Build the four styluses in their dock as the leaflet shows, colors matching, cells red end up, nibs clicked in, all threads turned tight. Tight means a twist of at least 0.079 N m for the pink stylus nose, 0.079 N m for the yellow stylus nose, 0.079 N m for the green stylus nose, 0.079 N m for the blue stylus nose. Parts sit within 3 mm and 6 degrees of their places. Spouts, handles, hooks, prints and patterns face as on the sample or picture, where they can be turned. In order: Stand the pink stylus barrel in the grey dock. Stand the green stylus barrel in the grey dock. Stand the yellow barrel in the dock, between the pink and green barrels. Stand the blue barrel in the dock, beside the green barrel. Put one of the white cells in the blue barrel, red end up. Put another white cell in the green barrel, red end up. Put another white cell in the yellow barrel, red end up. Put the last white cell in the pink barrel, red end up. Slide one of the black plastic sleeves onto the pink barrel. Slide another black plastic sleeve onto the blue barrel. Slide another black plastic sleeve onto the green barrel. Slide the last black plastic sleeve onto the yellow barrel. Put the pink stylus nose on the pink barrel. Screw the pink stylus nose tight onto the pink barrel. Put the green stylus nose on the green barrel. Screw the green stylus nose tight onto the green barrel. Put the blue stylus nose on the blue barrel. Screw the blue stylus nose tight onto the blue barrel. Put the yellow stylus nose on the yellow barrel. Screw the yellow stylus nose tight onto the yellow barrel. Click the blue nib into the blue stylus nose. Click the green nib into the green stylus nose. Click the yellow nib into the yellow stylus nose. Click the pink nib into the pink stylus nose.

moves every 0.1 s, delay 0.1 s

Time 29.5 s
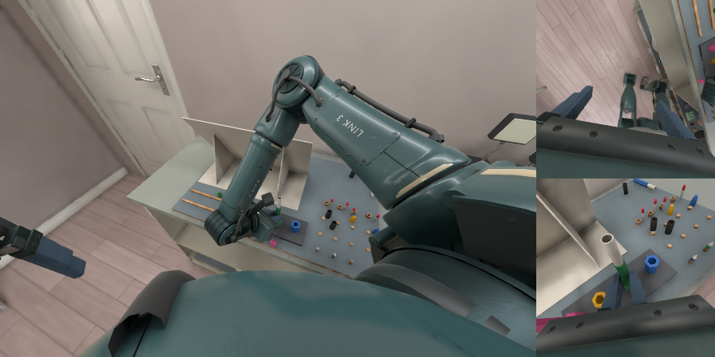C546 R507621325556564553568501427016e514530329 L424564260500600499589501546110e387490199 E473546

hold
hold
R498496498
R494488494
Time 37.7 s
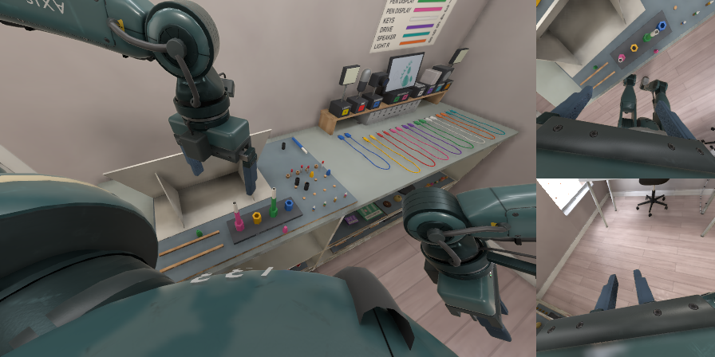C547 R590588257561564454439501421028e610508256 L478564308499600500591501459110e406490299 E525546

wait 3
L500499501500499500500
L499498504501497499500
L497496507501494499500
L495494511502492499500e494499492
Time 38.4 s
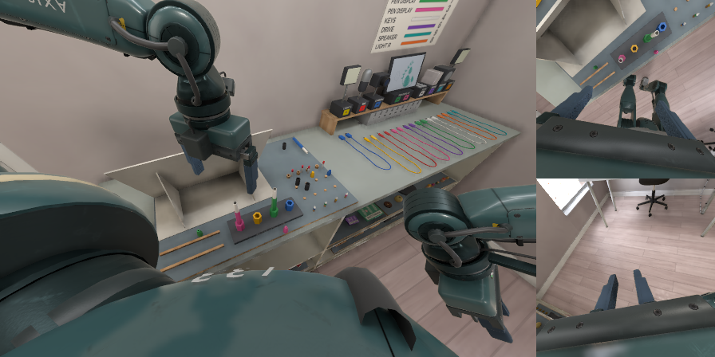C547 R590589257561564454439500421028e610508255 L478563309500600500592500460110e406490299 E525546

L494493514502489498500e493498489
L493490517503486497500e490500488
L490489519503484496500e488502487
L488487521503482495500e486502485
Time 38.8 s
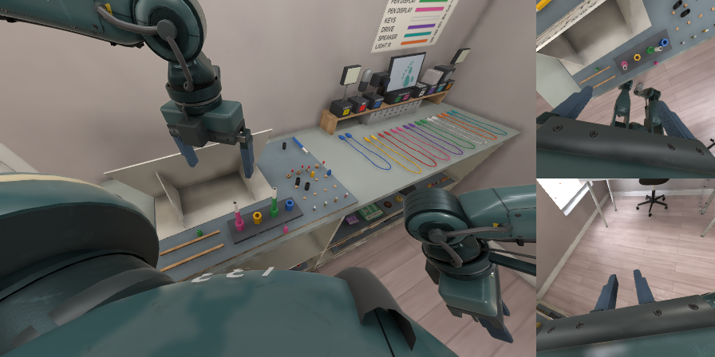C546 R590588257561564454439500421028e610508255 L475559315503600504598498479110e401490294 E525546

L486485523503480494500e485504484
L483484525503477494500e484506483
L479484525503476493500e483508482
L477483525503475491500e482509480
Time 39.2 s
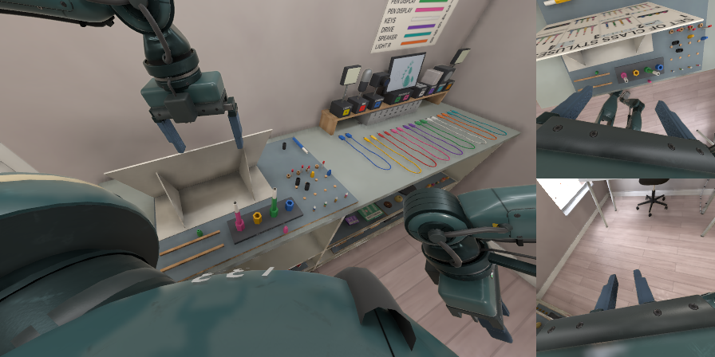C546 R590588257561564454439500421028e610508255 L469554324509599510599490506110e396492288 E525546

L475483525502474490500e482512481
L472484525501473489500e483515482
L470486524500473489500e483517483
L468488522499473488500e484518484
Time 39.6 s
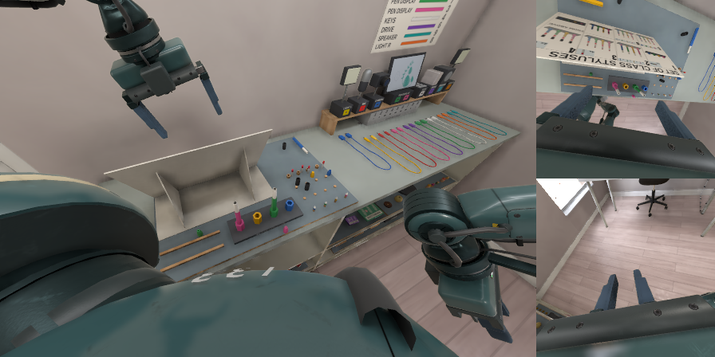C547 R590588257561564454439500421028e610508255 L457546336520596519584473547110e386500278 E525546

L467490521498473486500e484522486
L468493520497474486500e485523488
L469496519496475486500e488523491
L470499517495476486500e489524493
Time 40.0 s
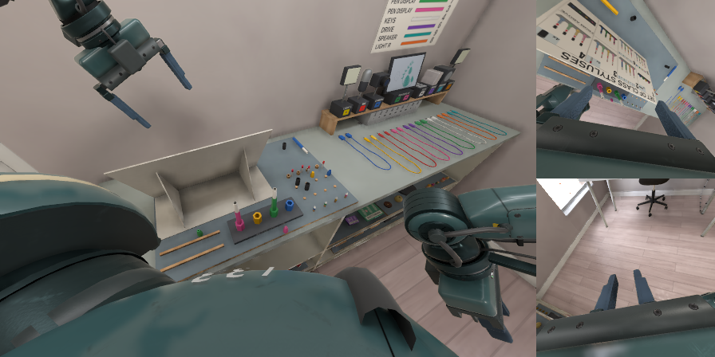C546 R590588257561564454439501421028e610508255 L443542345531592525552461576110e380510273 E525546

L471502516494477486500e490525495
L474505516493478486500e492524498
L478507515493479486500e494524501
L481508515493481487500e495523502
